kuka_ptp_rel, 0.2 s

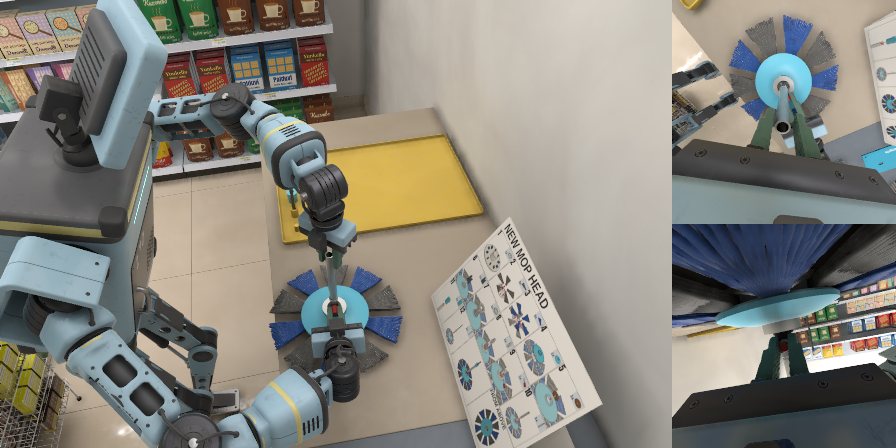R joints 70 45 -72 80 -37 56 -93, 507 -135 68, -1 94 -33, -100 -1 0, 13. L joints 123 -12 -104 53 -67 87 113, 508 -106 231, 0 1 -100, 77 -64 -1, 27. Torso joints 479. Base. Camera 507 -802 1073, 2 69 -73, 100 -8 -5

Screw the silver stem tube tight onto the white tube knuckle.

R: GRIP(7.3)
L: PTP_REL {A1 0.05, A2 -0.09, A3 -0.06, A4 -0.01, A5 -0.03, A6 -0.07, A7 1.18}
